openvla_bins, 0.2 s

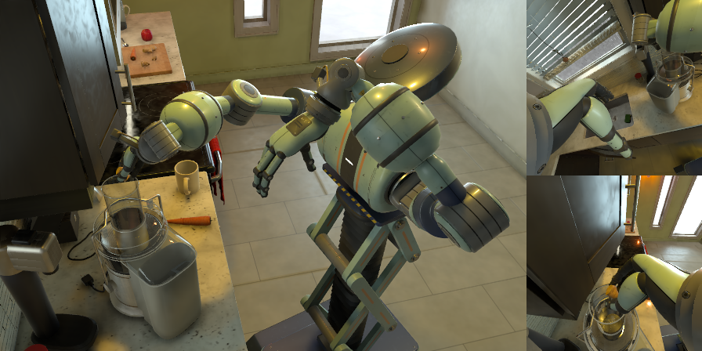R -332 -7 1106, -56 68 48, -7 -61 79, 21, tips 15 29 124, 21 65 126, 4 63 125, -12 58 122. L 43 -1 901, -1 77 64, 89 -29 36, 96, tips 15 12 123, 21 -106 124, 4 -106 125, -13 -107 122. Camera 2025, 1 -77 -64

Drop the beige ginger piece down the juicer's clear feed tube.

128 128 128 128 128 128 57 128 125 128 128 131 128 128 130 128 128 129 128 128 128 128 128 128 128 255 128 128 128 128 128 128 128 128 128 128 128 128
